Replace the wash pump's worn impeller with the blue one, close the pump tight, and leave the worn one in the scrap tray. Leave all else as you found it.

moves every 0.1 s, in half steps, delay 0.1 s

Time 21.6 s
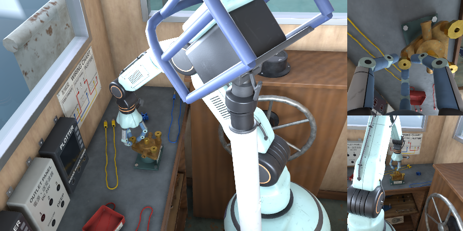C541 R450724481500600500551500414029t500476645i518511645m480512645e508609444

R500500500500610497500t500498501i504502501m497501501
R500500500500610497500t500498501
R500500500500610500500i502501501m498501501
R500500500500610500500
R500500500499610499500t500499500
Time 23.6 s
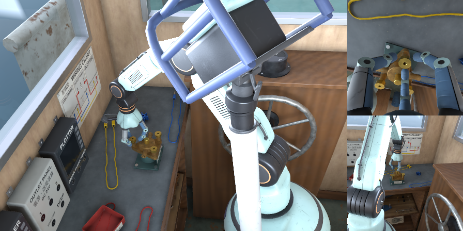C541 R450724481500600500545500589037t500473646i523514646m477513647e508609444

R500502500500612500500m500499500
R501502499500610500500t500503499i496497498m503497498
R500500500499610499500t500507498i492495497m509495497
R500500500499612499500t500508497i489493495m511494495
R500500500501602499500t500499501i501500501m499500501
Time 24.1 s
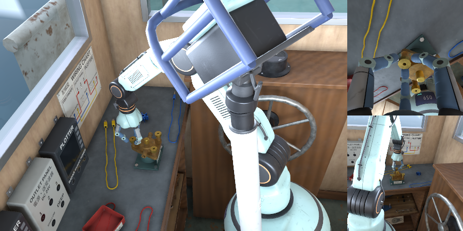C541 R450724481500600500600500506026t500478645i518511644m483510645e508610444

R500500500501564499500t500500501i499500500m501499500
Rt500504499i496499499m504495498
Ri493496497m507495496
R500500500500490500500t500505498i495497498m506495497
R500500500500452500500t500503500i498498500m504496499
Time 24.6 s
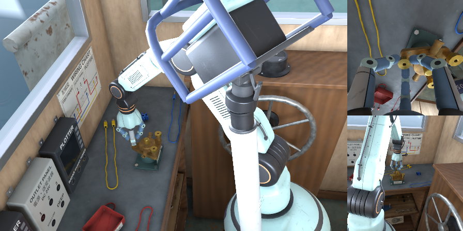C541 R450724481500600500595500469022t500480645i515509644m484510644e508610444

R499498501499412501500t500503499m504497499
R499498501500392503500
R500500500501390501500t500504498i497497498m506497497
R499500499501388501500i496496497m508497496
R499500499500390500500t500506498i495495497m508496496
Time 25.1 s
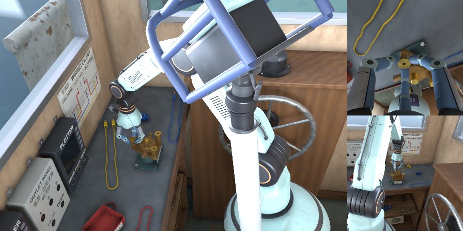C541 R450724481500600500586500551022t500480645i515510645m484509645e508609444

R500500500499390501500t500505498
R500500500499388501500i494495497m507496497
R501500499501390501500
R501500499501390501500
R501500499500388500500
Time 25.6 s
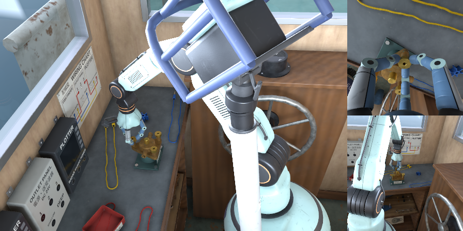C541 R450724481500600501501499600021t500480645i515510644m485510645e508609444

R501500499500388500500
R501500499500390500500
R503500500500388500500i494494497
R503500500500390500500
R503500500500390500500
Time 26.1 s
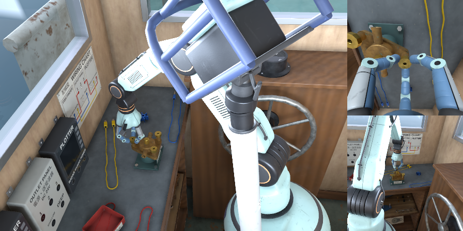C541 R450724481500600500414500551021t500480645i516510645m485510645e508610444

R503500500500388500500i493494496
R503500500500388500500
R503500500500388500500
R504500501500390500500m507496497
R504500501499390501500
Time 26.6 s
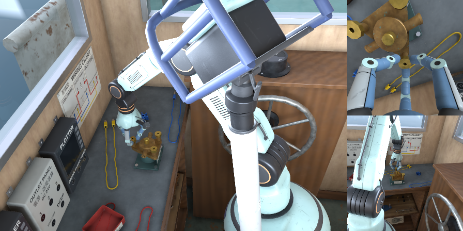C541 R450724481500600500412500452021t500481645i515510645m485510645e508610444

R504500501500388503500
R503500503501388501500i494493496
R501500501501390501500t500503499
R501500501500390500500
R503500503501390501500
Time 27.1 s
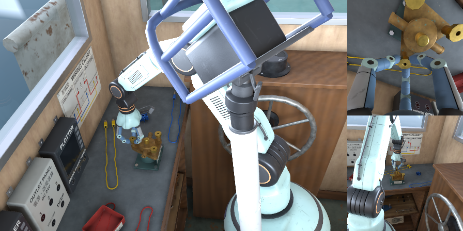C541 R450724480500600500498500400021t500480645i515510644m485510645e508609444

R500500503501390501500
R500500503501398501500
R500500503500434500500
hold
R500500503500496500500
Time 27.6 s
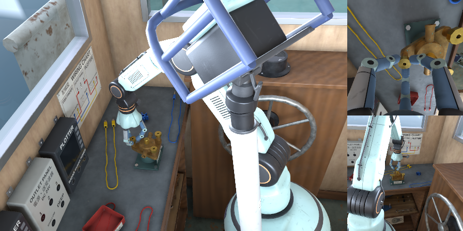C541 R450724480500600500570500429021t500480645i515509644m485510645e508609444

hold
hold
Rt500503499i496495498m506497497
R500500503500504500500t500501499i499498499m502499499
Rt500499500i501501500m499501500
R500500503500510500500t500497500i503502500m497502500
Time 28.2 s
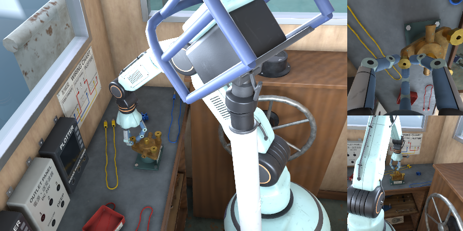C541 R450724481500600500570500429022t500480645i515510644m484510645e508609444

R499500501500544500500t500496500i503502500m497502500
R500500500501582499500t500497500m498501500
R500500500501600499500i501500500
R500500500500602500500i502500500m498501500
R500500500499602499500t500498501i503501502m497501501
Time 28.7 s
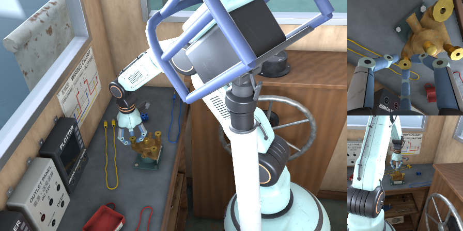C541 R450724481500600500517500402030t500476645i518512644m481512645e508609444

R500500500499604499500i504502502m496501501
R500500500499604499500t500498501
R500500500500604500500i502501501
R500500500501604499500t500499500i502501500
R500500500499604499500i501500500
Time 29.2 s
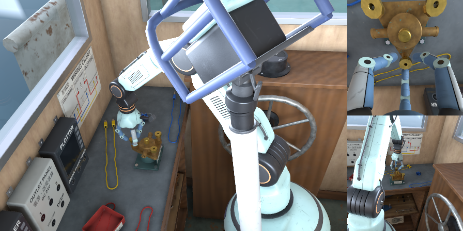C541 R450724481500600500428500430036t500474646i522513646m477513646e508609444

R500500500499604499500t500503499i496497499m504497499
R500500500499604499500t500503500i498498500m502499500
R500500500500602500500t500502500i497498499m503498499
R500500500500596500500t500503501i498499501m503499501
R500500500499558499500t500504501i497498501m503498501
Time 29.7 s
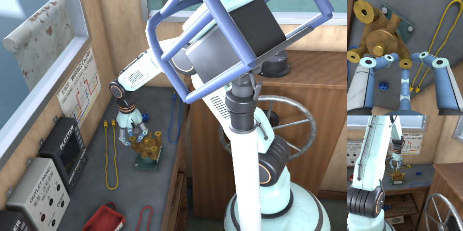C541 R450724481500600500402500519031t500476646i520511646m480512646e508609444

Rm503498501
Rt500505500i496498500m504497500
R500500500500490500500t500503499i496498499m504498499
R500500500501456501500t500506497i492496496m507496496
R500500500501418501500t500506497i492495496m508496496
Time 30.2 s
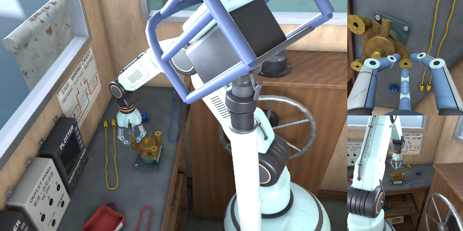C541 R450724481500600500404500529023t500481647i517510647m483509647e508610444

R500500500500400500500
R500500500500396500500i493494496
R500500500501396501500t500506498i492493496m510497496
R500500500501398501500t500507497i491492495m511497495
R501498499500396500500i490492495
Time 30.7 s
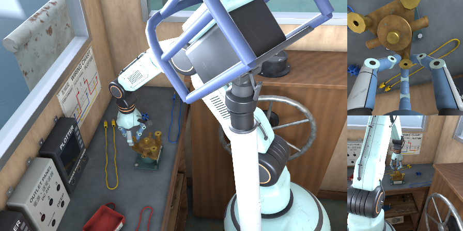C541 R450724481500600500419500441021t500482646i516510646m484508646e508610444

R501498499500396500500
R501500499499398501500m512496495
R501500499500396503500i491492495
R503500500501396501500
R503498500500396500500
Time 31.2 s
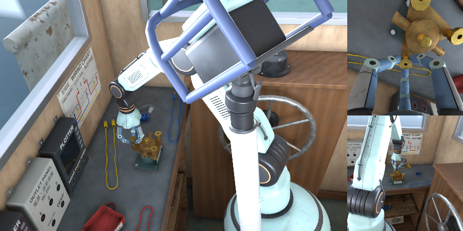C541 R450724481500600500502500400021t500482646i516510646m484508646e508609444

R501500499500396500500
R501500501501404501500i491492495m512498495
R501496501501440501500
R503492500500480500500
hold
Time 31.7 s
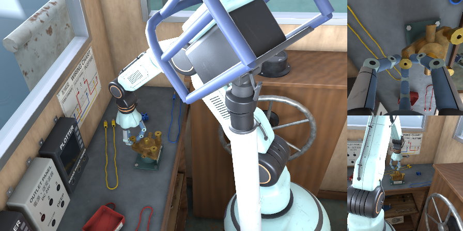C541 R450724481500600500570500429021t500482646i517509646m485509646e508609444

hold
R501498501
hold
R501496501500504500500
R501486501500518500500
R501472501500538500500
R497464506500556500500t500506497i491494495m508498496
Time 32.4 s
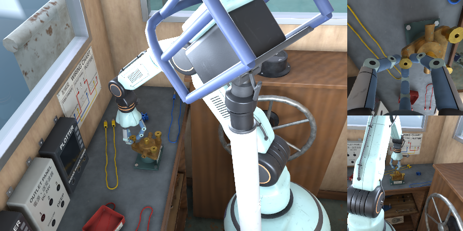C541 R450722481500600500567500426021t500482646i517509647m485509646e509609443

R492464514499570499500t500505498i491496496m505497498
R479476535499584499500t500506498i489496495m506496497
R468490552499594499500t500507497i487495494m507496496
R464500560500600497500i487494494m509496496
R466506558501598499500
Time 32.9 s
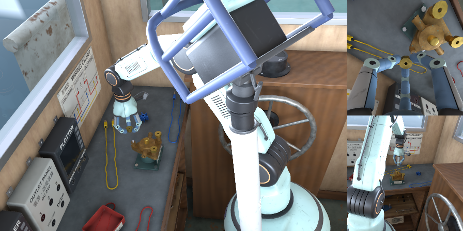C541 R446715488500600500503500400021t500482646i518509646m485509646e508610445

R470516551500598500500
R475524542500598500500
R482536532500600500500
R487546523500600500500
R492558514501602499500
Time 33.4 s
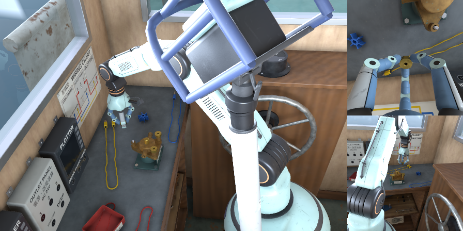C541 R439720500500600500422500437021t500482646i517509646m485509646e501621454

R496566507501598499500
R499572501500598500500
R501568499500594500500
R501558499500580500500
R500544500500562500500
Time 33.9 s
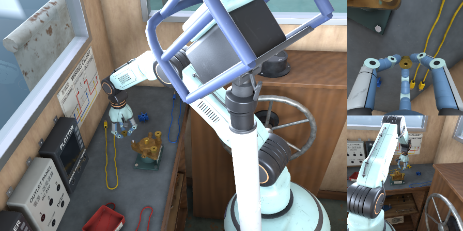C541 R437738503500600500403500524021t500482646i517509646m485509646e496630458

R500534500500548500500
R500524500500534500500t500505498i491495496m507497497
R500512500500518500500t500502499i497498499m502499499
Rt500499500i501501500m499501500
Rt500497500i503502500m497502500
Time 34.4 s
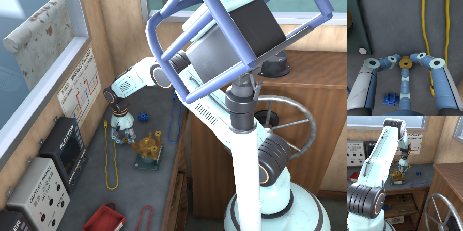C541 R437746502500600500420500560021t500482646i518509647m485509646e493634460

Rt500495500i504503500m496503500
Rt500491500i507504500m492505500
Ri505503500m493504500
hold
R500498500500502500500
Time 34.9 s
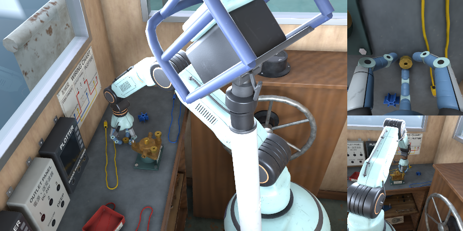C541 R437746502500600500420500560038t500473646i524513647m478514646e493634460

R500486500500516500500
R500470500500532500500i499500500
R500454500500548500500t500503499i494497498m504497499
R500440500500564500500t500502501i498499500m501498501
R500428500499578499500t500504499i494497498m505497499
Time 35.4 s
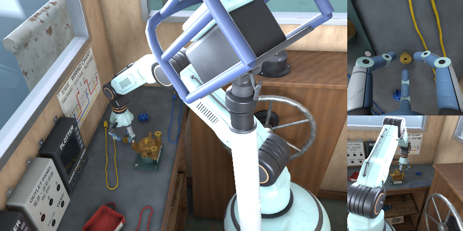C541 R437740502500600500436500577040t500472646i524514646m476514646e495631458

R501418499499590499500t500499501i501501501m499500501
R510422495499596499500t500499500
R522434491499596499500t500499501m498501501
R536452487499596499500
R550464481500596497500
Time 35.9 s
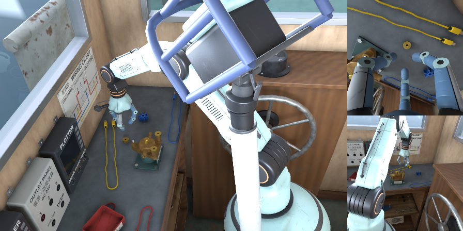C541 R440721501500600500513500599037t500473646i522513647m477513647e502620454

R561478475500596497500
R570486472499598499500
R577494470499596499500
R582498470500596497500
R582500467500596497500
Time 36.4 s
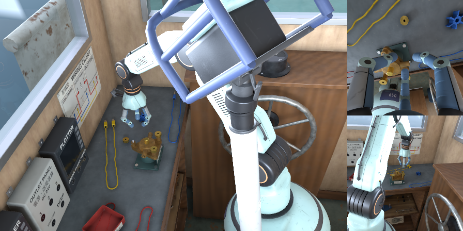C541 R457715495500600500586500551037t500474647i522513647m477513647e513607447

R578502468499594499500
R556512478499580499500
R533524487500568497500
R515532495500552497500
R504532498499540499500
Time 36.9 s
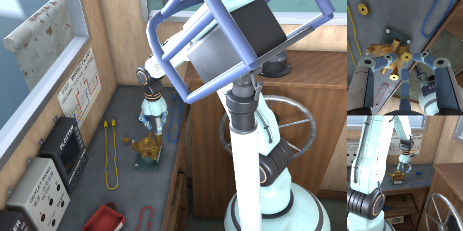C541 R474718487500600500597500475037t500474647i522513647m477513647e523600441

R500530500500532500500
R500524500500526500500t500506500i496497500m505497500
R500514500500514500500
Rt500506500i495497500m505497500
Rt500506500i495497500m505497500
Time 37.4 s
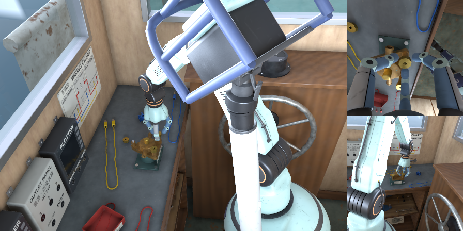C541 R475724487500600500586500449030t500478647i520511647m480511647e520603444

R500498500500500500500t500501499i499499499m502499499
Rt500506498i494496497m507496497
R500500500t500509496i489494494m512493494
Rt500512495i486492493m514492493
Rm514492493
hold
Rm513491492
Rt500511494m514491492
Ri487492493
Rt500512494
hold
R500498500500492500500i486491492m515490491
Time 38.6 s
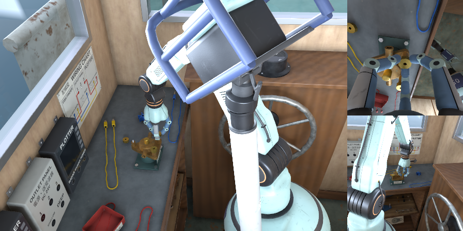C541 R475725487500600500586500449020t500482646i516509646m484510646e520603444

R500498500500454500500
R500498500501412501500
R500498500501392501500
R500498500501390501500
R500498500500390500500
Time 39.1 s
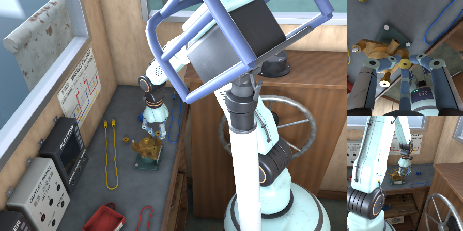C541 R475725487500600500599500511020t500482646i515509646m484509646e520603444

R500498500500388500500
R500498500501388501500
R500498500500388503500
R500498500499388501500i487490493
R500498500500388500500
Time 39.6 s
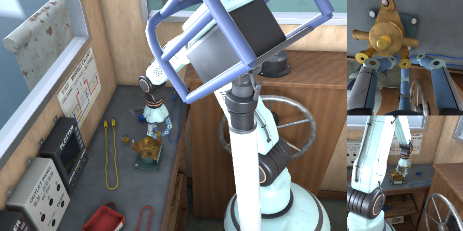C541 R475725487500600500541500591020t500482646i515509646m484509646e520603444

R500498500501390501500
R500498500501388501500
R500498500500390500500
R500498500500388500500
R500498500500388500500
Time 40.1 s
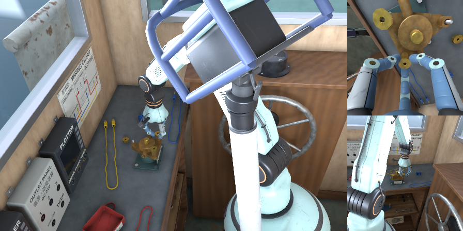C541 R474725487500600500443500582020t500482646i516509646m484509646e520603444

R500498500501388501500
R501498501501388501500
R501498501500388500500
R500500500500390500500
R500500500500390500500
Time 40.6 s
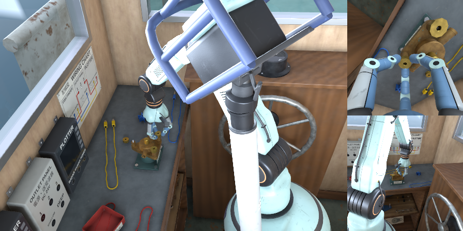C541 R474724487500600500400500491020t500482646i516509646m484509646e520603444

R501498501500388500500i487490492m513490492
R501498501501390501500
R501498501501390501500
R501498501500388500500
R499498501500388500500
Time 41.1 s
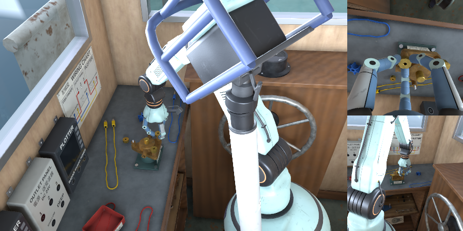C541 R475724487500600500457500410020t500482646i516509646m484509646e520603444

R499498501500388503500
R501498501500388503500
R499498501501396501500
R499498501500434500500
hold
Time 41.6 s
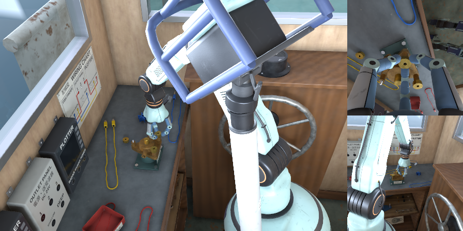C541 R475724487500600500551500414020t500482646i516509646m484509646e520603444

hold
hold
Rt500506497i494494496m507495496
R499498501501510501500t500501500i499500500m501500500
R499498501500548500500t500498500i502501500m498501500
R500500500500590500500t500496500i503502500m496501500
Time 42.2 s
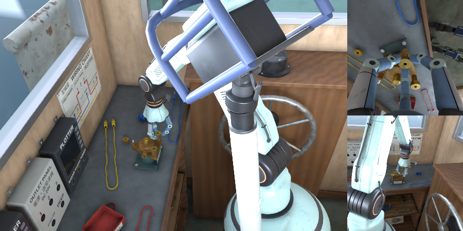C541 R475724487500600500548500412023t500481646i517510646m483511646e520603444

R500500500499608499500t500495500i503502500m496501500
R500500500499610499500m497501500
R500500500500610497500i503501500
R500500500500610497500t500498500i502501500m499501500
R500500500500612500500m499501500
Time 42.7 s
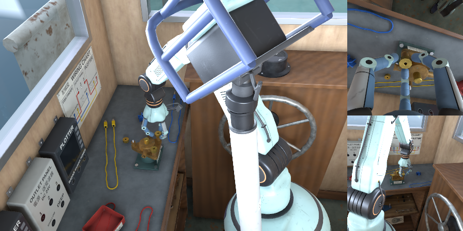C541 R475724487500600500452500412032t500476646i520512646m479512646e520603444

R500500500500610500500
R501500499499610499500
R500502500499610499500
R500500500500612500500
R500500500500612500500
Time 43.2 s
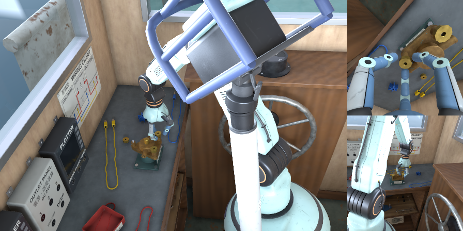C541 R475724487500600500400500496034t500475646i521512646m478513647e520603444

R500500500499610499500
R500500500499610499500
R500500500499612499500
R500500500500612500500
R500500500500610500500
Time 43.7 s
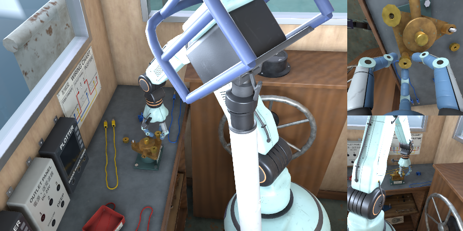C541 R475724487500600500447500585034t500475646i521512646m478513647e520603444

R500500500499610499500
R500500500499610499500
R500500500500612497500
R500500500501610499500
R500500500500610500500
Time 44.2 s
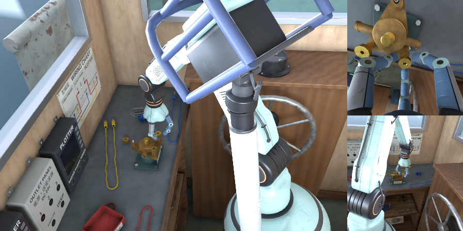C541 R475724487500600500546500589034t500475646i521512646m478513647e520603444

R500500500500610500500
R500500500499612499500m501500500
R500500500499610499500t500504499i495497498m505497498
R500500500500610500500t500500501i500501500m501500500
R500500500501612499500t500503499i496498499m504498499
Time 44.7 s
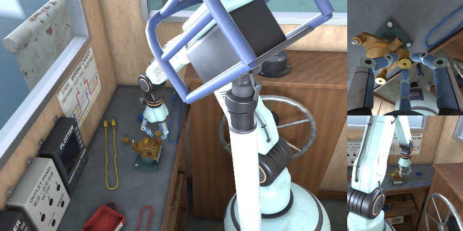C541 R475724487500600500600500506030t500476646i520511646m480511646e520603444

R500500500500604497500t500503500i498499501m502499501
R500500500500564500500t500505500m503498501
Ri498498501m500500501
R500500500500500500500t500504500i497498500m498500500
R500500500500490500500t500502499i498498499m504497498
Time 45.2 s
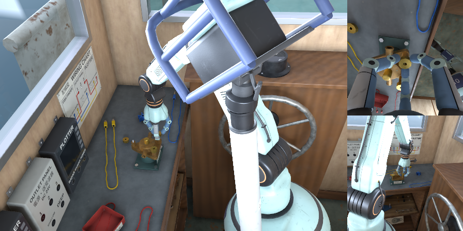C541 R475724487500600500586500449025t500480647i517510647m482511647e520602444

R500500500500452500500t500504498i495497497m507495497
R501500499500412500500t500502499i496498498m506497498
R500500500500392500500t500503499i496497498m507498498
R500500500501388501500t500504498i495496497m507498497
R500500500501390501500t500505498i494495497m508497497
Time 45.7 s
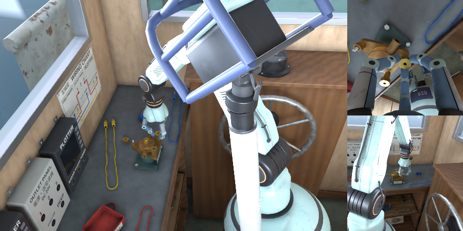C541 R475724487500600500599500512023t500481646i516510646m482509646e520603444

R500500500500390500500t500506497i493495496m509497496
R500500500500390500500t500507497i492494496m510496496
R500498500499388501500m511496496
R500498500499388501500
R500500500501390501500i491494495
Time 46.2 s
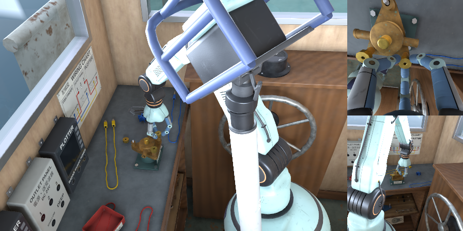C541 R475724487500600500540500591021t500481646i516509646m483509646e520603444

R500500500501388501500
R500498500500390500500
R500498500500390500500
R500500500500388503500
R500500500500388503500
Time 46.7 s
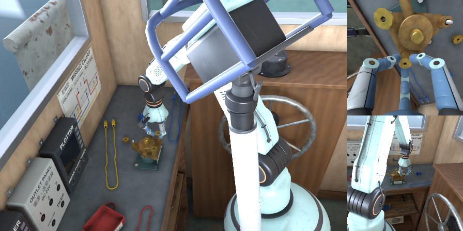C541 R475724487500600500442500582021t500481646i516509646m484509646e520603444

R500498500500388500500
R500500500500390500500
R500500500500390500500
R500498500501390501500
R500500500501390501500
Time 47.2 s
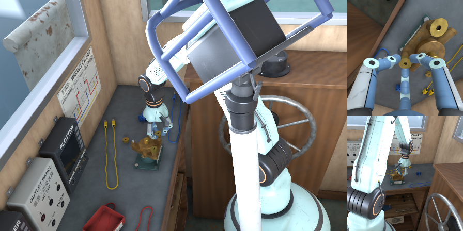C541 R475724487500600500400500491021t500481646i516509646m484509646e520603444

R500500500500388500500
R500498500500388500500
R500500500500390500500i492493495m510496495
R500500500501388501500
R500498500501388501500
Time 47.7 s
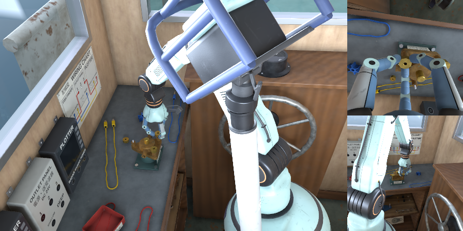C541 R474724487500600500457500410021t500481646i517509646m484509646e520603444

R501498501500390500500
R501500501500390500500
R501500501500396500500
R501498501500436500500
R500498500500476500500
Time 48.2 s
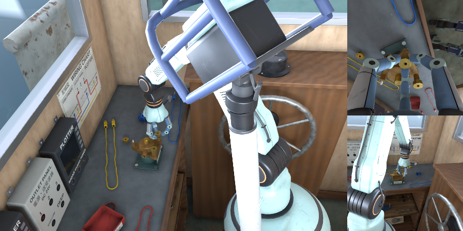C541 R475724487501600500551500414021t500482646i517508646m484510646e520603444

hold
Rt501505498i492495497m507496497
Rt501504498i494496497m505497498
R501500501t501504498
Rt500502499i497498499m503499499
Rt500501500i500499500m501500500
R500500500500526500500t500498500i502501500m499501500
R500500500500570500500t500496500i504502500m497502500
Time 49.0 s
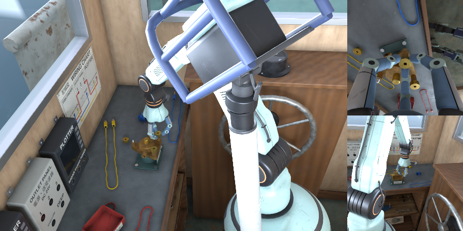C541 R475724487500600500554500416023t500481646i517509646m483510647e520603444

R500500500500600500500t500496500m496502500
R500500500500610500500t500497500
R500500500499612499500t500498500i502502500
R500500500499612499500t500498500m498501500
R500500500499612499500i501502500
